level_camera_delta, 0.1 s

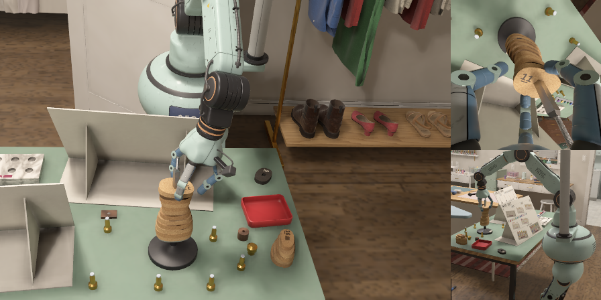R -16 789 945, -27 96 -6, -94 -28 -18, 60, tips 0 -37 146, 34 18 147, -34 18 147. Base. Camera 991, 5 58 81, 100 -9 0

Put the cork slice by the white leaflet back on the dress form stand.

R500508500500500500501t500489500i494505498m506505498
